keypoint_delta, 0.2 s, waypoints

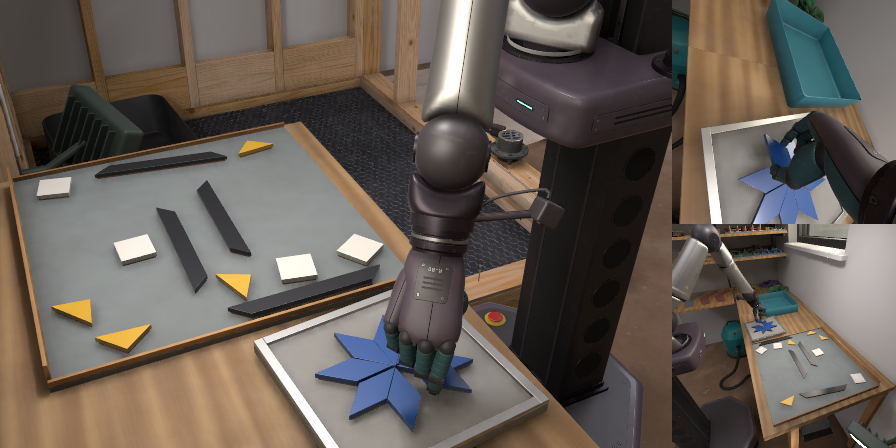R 109 592 586, 4 99 14, -26 15 -95, 19, tips 15 23 124, 15 68 126, 7 44 67, -10 41 60, -21 40 54. Base. Camera 650, 0 57 83, 100 0 0

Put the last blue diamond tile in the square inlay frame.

R504509493491501495498498525t500507499i501493498m500500500r500499501l500500500 B500500500
